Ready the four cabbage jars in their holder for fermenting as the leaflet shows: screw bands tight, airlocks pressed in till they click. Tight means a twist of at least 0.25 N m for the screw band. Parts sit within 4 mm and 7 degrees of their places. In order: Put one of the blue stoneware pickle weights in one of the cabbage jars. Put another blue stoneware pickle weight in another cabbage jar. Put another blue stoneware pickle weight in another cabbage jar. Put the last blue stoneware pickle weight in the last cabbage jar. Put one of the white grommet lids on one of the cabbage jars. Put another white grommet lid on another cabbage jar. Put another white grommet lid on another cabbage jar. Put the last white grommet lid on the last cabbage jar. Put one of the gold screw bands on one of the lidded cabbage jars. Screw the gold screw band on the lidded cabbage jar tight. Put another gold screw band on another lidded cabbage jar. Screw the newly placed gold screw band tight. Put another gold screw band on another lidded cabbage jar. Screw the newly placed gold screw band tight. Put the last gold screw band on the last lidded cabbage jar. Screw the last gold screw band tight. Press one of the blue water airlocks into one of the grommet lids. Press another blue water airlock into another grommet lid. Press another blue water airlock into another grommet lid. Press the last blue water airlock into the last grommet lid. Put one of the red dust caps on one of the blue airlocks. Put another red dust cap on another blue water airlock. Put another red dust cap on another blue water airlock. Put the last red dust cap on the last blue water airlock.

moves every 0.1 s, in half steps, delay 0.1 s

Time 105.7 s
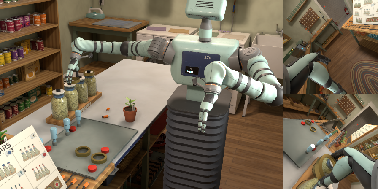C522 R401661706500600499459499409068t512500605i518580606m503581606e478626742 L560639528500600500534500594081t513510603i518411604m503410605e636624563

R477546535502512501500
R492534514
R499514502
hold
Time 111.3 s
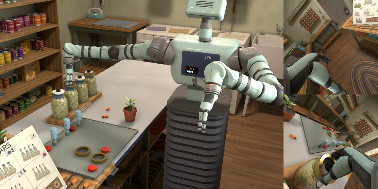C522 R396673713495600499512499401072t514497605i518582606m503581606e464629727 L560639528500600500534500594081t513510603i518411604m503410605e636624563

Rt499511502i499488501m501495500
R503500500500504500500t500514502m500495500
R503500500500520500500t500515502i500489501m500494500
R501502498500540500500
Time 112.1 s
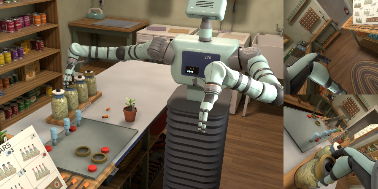C522 R396673713496600503454501411069t513498606i519579606m504580606e480634741 L560639528500600500534500594081t513510603i518411604m503410605e636624563

R500502497499604502500e546490536
R501502496499604502500t501513502e525500517
R500502497500602500500e507510501
R500502497502604501500
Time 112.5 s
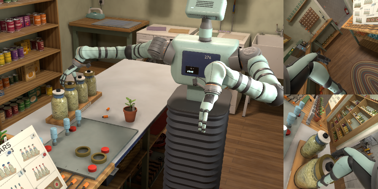C522 R396673712499600505405501470069t513498606i519579606m503580606e485634745 L560639528500600500534500594081t513510603i518411604m503410605e636624563

R500502497502604501500
R498502499502604501500
R498502499502604501500
R498502499502604501500
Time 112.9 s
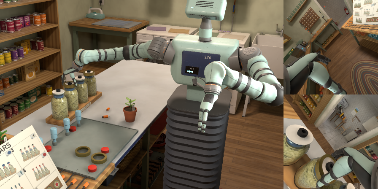C522 R395673712503600504411500546069t513498606i519579606m504580606e477633739 L560639528500600500534500594081t513510603i518411604m503410605e636624563

R498502499501604498500
R499502502501602498500e434476438
R500502500503584500500
R500502500504560498500t501510502i499491501m500495500e458462459
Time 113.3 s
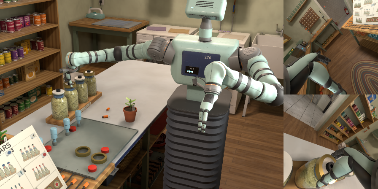C522 R395674712504600501467501595069t513498606i519579606m503580606e464629727 L560639528500600500534500594081t513510603i518411604m503410605e636624563

R500500500501530498500t500503501i500497500m500499500
R501500498500502500500t500499500i500501500m500501500
R501498498500472500500i500502500m500502500
R502494497500450500500t500499499i500502500m500502500
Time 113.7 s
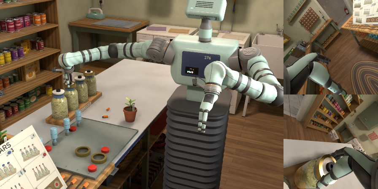C522 R395674712505600501482500598072t513496605i518581606m503581605e463626726 L560639528500600500534500594081t513510603i518411604m503410605e636624563

R504496498500428500500t500498499i500502500m500502500
R504498498500410500500t500497499i500506499m500506500
R504500498500400500500t500495499i500506499m500507500
R504502498500398500500t500496499
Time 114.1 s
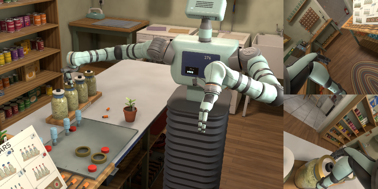C522 R395673712504600503430501572079t513494604i519586605m503585606e474632737 L560639528500600500534500594081t513510603i518411604m503410605e636624563

R506502499499398502500t500497499i499502499
R504500501499398502500
R503500500499400502500t500498500
R503502500499400502500
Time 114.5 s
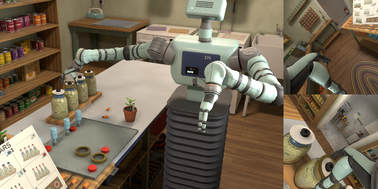C522 R396673712501600506400501502081t513491603i518586605m503589606e485633745 L560639528500600500534500594081t513510603i518411604m503410605e636624563

R504502501499400502500
R502500501497400500500
R502502501498400499500
R501502498498398499500
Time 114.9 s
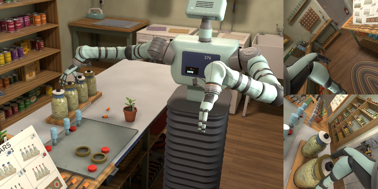C522 R396673713496600504426500433081t513490603i517586605m503589606e482634743 L560639528500600500534500594081t513510603i518411604m503410605e636624563

R501500498498398499500
R501500498500402500500t500507501i501502499m500498499
R501504498500420500500t500509502m500492500
R500506500501440498500t500508501m500488500
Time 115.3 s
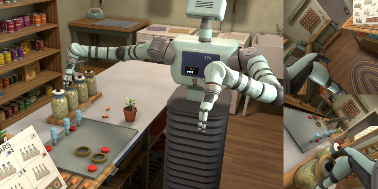C522 R396673713494600500491499400081t513493604i518585605m503588605e468631731 L560639528500600500534500594081t513510603i518411604m503410605e636624563

R501504498501466498500t500506500i500502499m500494500
Rm500495500
R503500500t499502501i500499500m501500500
Rt499509501i500496501m500497500
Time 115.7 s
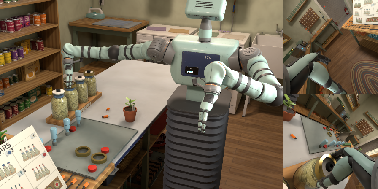C522 R396674713495600498512499401072t513498604i518585606m503580605e463629726 L560639528500600500534500594081t513510603i518411604m503410605e636624563

Rt500516502i500492502m500495500
Rt500517501m500494500
R503502500502510501500t500517501i500493502
R501502498502528501500m501494500
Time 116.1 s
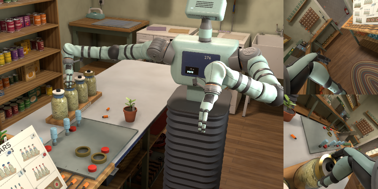C522 R396674713495600499509500400068t513500605i518582606m503580605e465629728 L560639528500600500534500594081t513510603i518411604m503410605e636624563

R502502497500554500500
R502502497500582500500t501515500m500493500e570532560
R501504496500600500500
R501504496499604502500
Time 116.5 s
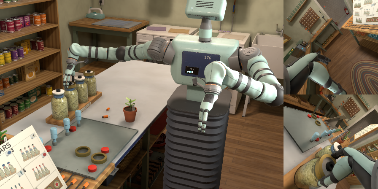C522 R396674713496600503454501411068t513500605i518582606m503580605e478634740 L560639528500600500534500594081t513510603i518411604m503410605e636624563

R501502496499604502500
R501504496500602500500e536494526
R499504494500602500500e518510506
R498502496502604501500
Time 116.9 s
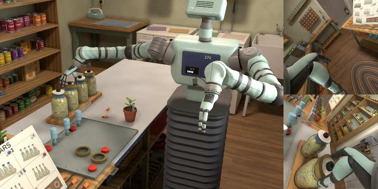C522 R396674712499600505405501469068t513501605i518582606m503580605e486634746 L560639528500600500534500594081t513510603i518411604m503410605e636624563

R498502496502606501500e477502484
R498504496502604501500
R497504498502604501500
R498502499501606498500
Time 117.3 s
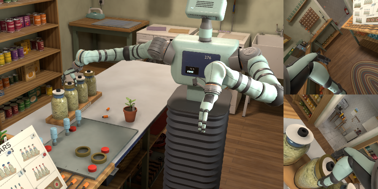C522 R396674712502600504411500546068t513500605i518582606m503580605e478634740 L560639528500600500534500594081t513510603i518411604m503410605e636624563

R498502499501604498500
R497504500501602498500e433478440
R497502500503594500500
R500502500503574500500e453466453
